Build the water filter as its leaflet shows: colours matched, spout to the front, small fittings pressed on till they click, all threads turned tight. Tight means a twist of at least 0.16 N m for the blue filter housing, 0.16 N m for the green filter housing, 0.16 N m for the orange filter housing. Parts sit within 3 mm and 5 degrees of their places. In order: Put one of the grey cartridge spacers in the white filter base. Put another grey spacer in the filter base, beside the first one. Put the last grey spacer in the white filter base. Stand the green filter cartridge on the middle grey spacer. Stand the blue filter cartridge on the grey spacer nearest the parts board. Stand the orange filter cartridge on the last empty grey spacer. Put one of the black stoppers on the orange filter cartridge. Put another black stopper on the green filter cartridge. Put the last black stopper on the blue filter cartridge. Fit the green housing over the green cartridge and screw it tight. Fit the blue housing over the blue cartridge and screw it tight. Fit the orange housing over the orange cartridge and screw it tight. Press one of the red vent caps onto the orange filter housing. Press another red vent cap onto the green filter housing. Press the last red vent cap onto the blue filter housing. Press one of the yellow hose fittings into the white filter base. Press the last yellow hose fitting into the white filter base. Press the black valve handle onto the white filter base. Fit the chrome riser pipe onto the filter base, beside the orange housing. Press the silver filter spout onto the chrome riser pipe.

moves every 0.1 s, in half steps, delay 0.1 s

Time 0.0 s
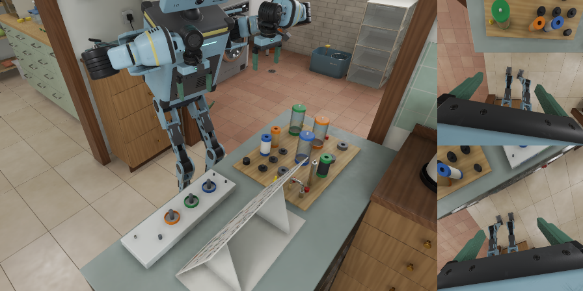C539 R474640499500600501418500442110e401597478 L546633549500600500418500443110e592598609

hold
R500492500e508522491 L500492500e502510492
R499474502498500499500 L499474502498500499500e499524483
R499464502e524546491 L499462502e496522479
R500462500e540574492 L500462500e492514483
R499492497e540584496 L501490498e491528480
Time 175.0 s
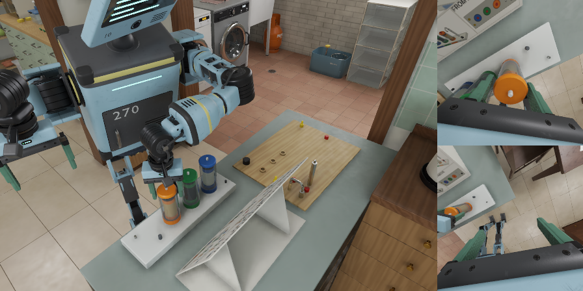C539 R397621371500600500417500444110e326595381 L456672400500600501402500480068e512607453

L500498500500394500500
L498500501500408500482
L500500500500480500500e500496500
L500500500500560500500
L500500500500600500500
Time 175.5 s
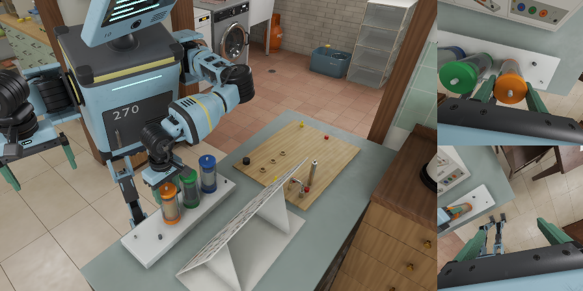C539 R397621371500600500417500444110e326595381 L455672400500600501428500431059e511605453

L500500500500606500500e504508502
L500500500500606500500
L500500500500606500500e501504502
L501500502501606502500
L501500502501606502500
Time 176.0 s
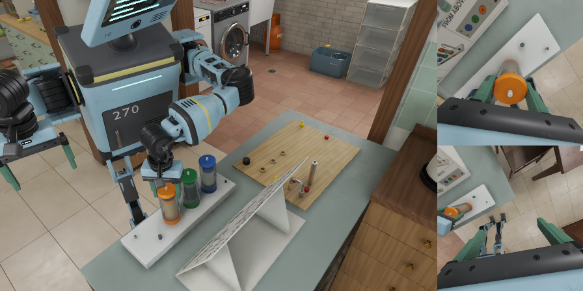C539 R397621371500600500417500444110e326595381 L455672400500600500402500521059e512607453

L501500502501606502500e503504501
L501500502501606502500
L503502501501606502500
L503502501501606502500e500504500
L503502501501606502500
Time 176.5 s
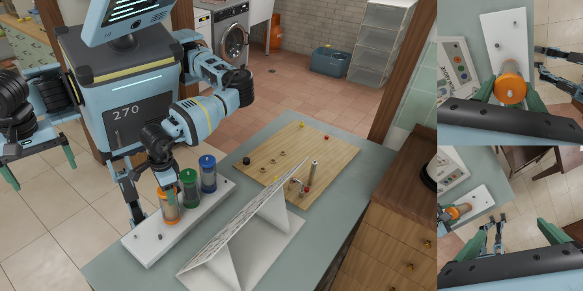C539 R397621371500600500417500444110e326595381 L455672400500600500463500593059e512609453

L503502501503606501500
L503502501503606501500e500504500
L503502501503606501500
L503502501503606501500
L503502501503606501500e499502498
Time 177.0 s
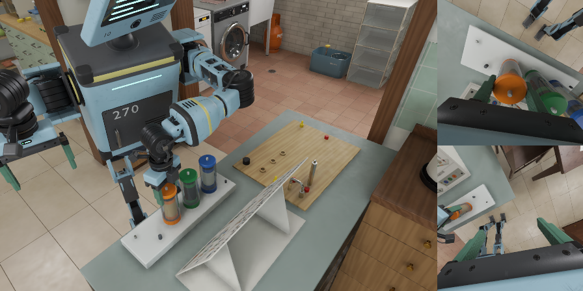C539 R397621371500600500417500444110e326595381 L455672400500600500557501582059e512610453

L502502499503606501500
L502502499502606499500
L502502499502606499500
L502502499502606499500e499500498
L502502499502608499500
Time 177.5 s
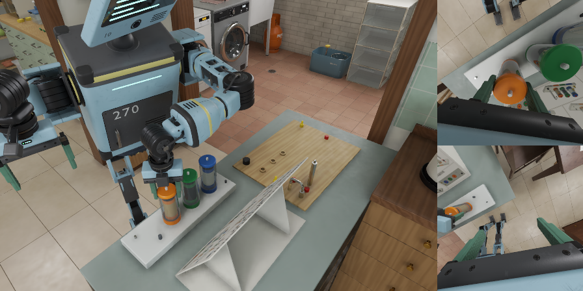C539 R397621371500600500417500444110e326595381 L455672400499600500600501499059e513611453

L502502499502600499510
L502502499500562500509
L500500500500524500500
hold
hold
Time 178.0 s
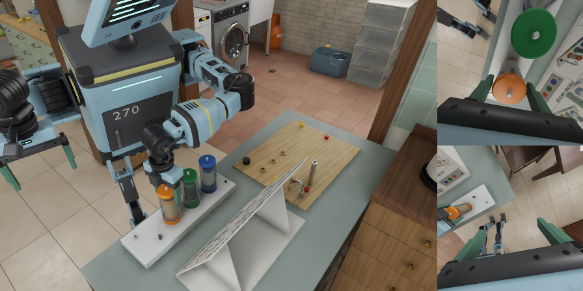C539 R397621371500600500417500444110e326596381 L456672400499600500583501444068e513612453

hold
hold
L500500500500454500500e497492499
L500500500500410500500
L500500500500392500500
L500504500502390499500e499498498
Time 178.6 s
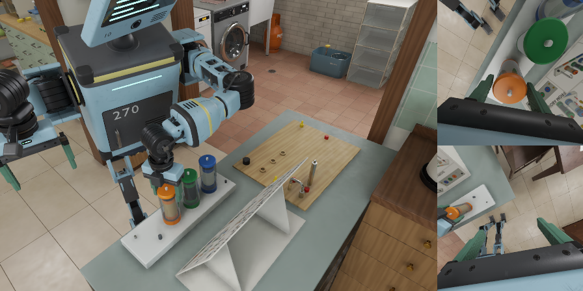C539 R397621371500600500417500444110e326595381 L456672400499600500596501473068e512611453

L502500499502390499500
L500500500499392498500
L500498500499392498500e501494502
L500500500500390500500
L500500500500390500500e497492499
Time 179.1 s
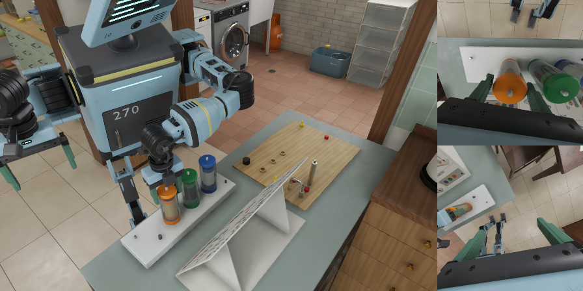C539 R397621371500600500417500444110e326595381 L456673400500600500575500567068e512611453

L500500500500392500500
L500498500500392500500
L500502500500390500500e499496498
L500500500500390500500
L500500500500390500500
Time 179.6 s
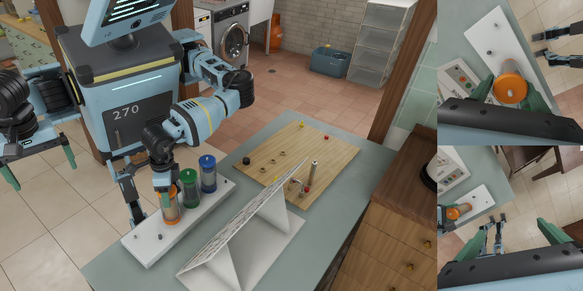C539 R397621371500600501417500444110e326595381 L456673400500600500483500599068e512609453

L500500500502392499500e497494499
L500500500502392499500
L500500500500390500500
L498502501500390500500e500494500
L500500500500392500500
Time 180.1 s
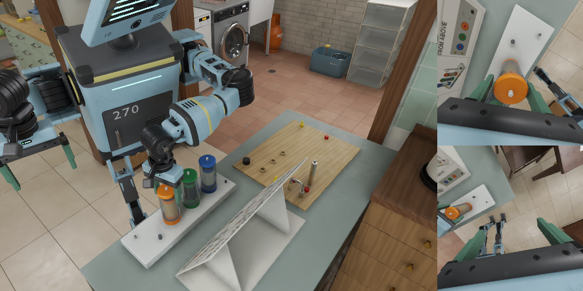C539 R397621371500600500417500444110e326595381 L456673400500600501408499538068e512609453

L500498500499392498500
L500500500499392498500e497490499
L500500500500390500500
L500500500500390500500
L500500500500392500500e500494500
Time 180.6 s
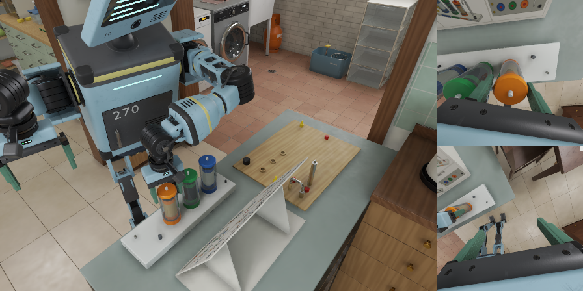C539 R397621371500600500417500444110e326595381 L456672400500600500418500442068e512606453

L500500500500392500500
L500500500500390500500e497488499
L500500500500390500500
L500498500500398500500
L498500501500436500500
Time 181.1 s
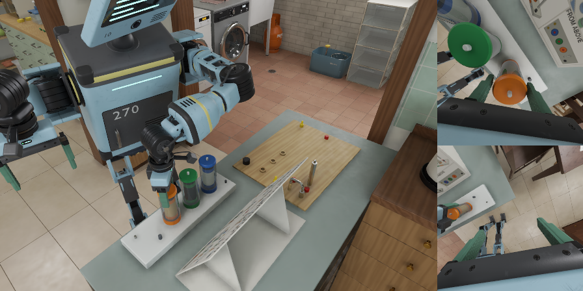C539 R397621371500600500417500444110e326595381 L456672400500600500505501400068e511604453

L500500500500476500500
hold
L500500500500500500482
hold
hold
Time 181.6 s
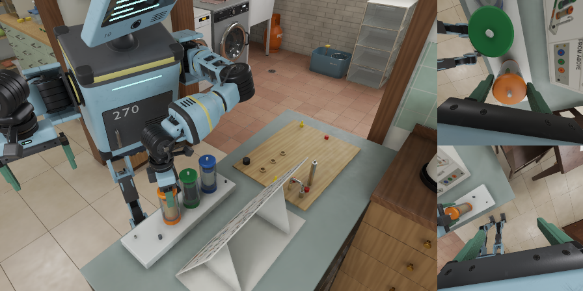C539 R397621371500600500417500444110e326595381 L456672400500600501534501406064e511604453

hold
hold
hold
L500500500500544500500e500498500
L500500500500588500500
L500500500500604500500
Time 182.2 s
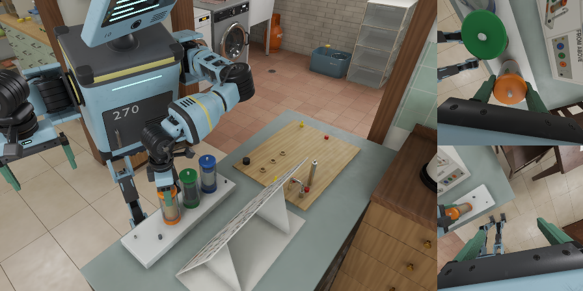C539 R397621371500600500417500444110e326595381 L456672400500600501513501401059e511604453

L500500500500604500500e500506500
L500500500500606500500
L500500500501606502500
L500500500501606502500e503506501
L500500500501606502500
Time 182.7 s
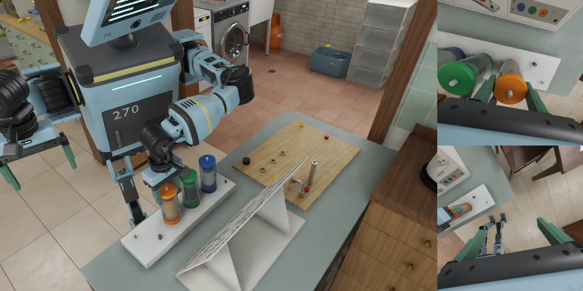C539 R397621371500600500417500444110e326595381 L456673400500600501425500433059e511607453

L500500500501604502500
L501500502501604502500e501504502
L501500502501606502500
L501500502501606502500
L501500502501606502500
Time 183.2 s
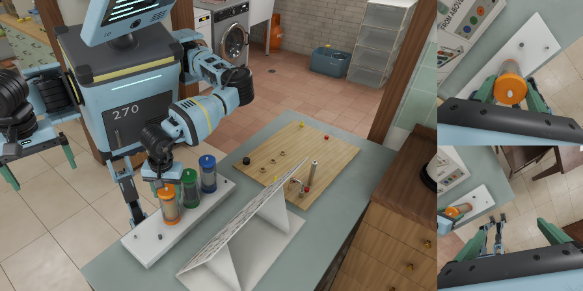C539 R397621371500600500417500444110e326595381 L455673400500600500403500524059e512608453

L501500502501606502500e502502499
L501500502501604502500
L503500501503604501500
L503500501503606501500e500504500
L503500501503606501500
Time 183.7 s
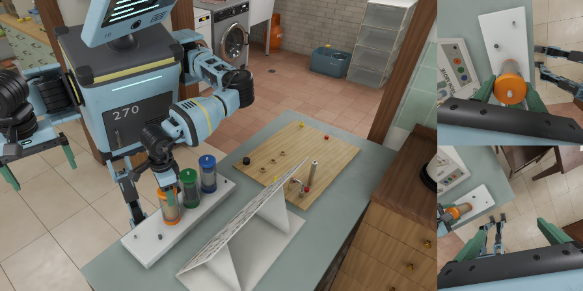C539 R397621371500600500417500444110e326595381 L455673400500600500465500594059e512609453

L503502501503604501500
L503502501503600501500e500502500
L503500501503584501500
L503500501503566501500
L503500501502556499500
